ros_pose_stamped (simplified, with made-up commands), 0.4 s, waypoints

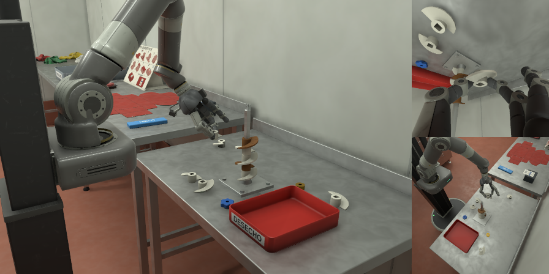R 551 192 164, 43 -38 -82, 73 68 7, 26, tips 0 -26 176, 30 95 176, 0 23 177, -30 95 176. Camera -141 -956 610, 47 82 -33, 86 -50 -1
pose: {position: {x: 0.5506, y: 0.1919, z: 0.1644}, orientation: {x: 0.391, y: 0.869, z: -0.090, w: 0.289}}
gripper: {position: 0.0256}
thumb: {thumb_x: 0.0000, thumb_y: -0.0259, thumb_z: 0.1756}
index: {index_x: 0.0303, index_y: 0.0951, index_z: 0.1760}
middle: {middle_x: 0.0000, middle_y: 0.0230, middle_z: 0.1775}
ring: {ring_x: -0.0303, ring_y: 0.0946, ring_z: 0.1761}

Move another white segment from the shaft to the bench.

pose: {position: {x: 0.5416, y: 0.2319, z: 0.0815}, orientation: {x: 0.387, y: 0.872, z: -0.089, w: 0.286}}
gripper: {position: 0.0110}
thumb: {thumb_x: 0.0000, thumb_y: -0.0114, thumb_z: 0.1704}
index: {index_x: 0.0303, index_y: 0.0952, index_z: 0.1759}
middle: {middle_x: 0.0000, middle_y: 0.0009, middle_z: 0.1694}
ring: {ring_x: -0.0303, ring_y: 0.0945, ring_z: 0.1761}
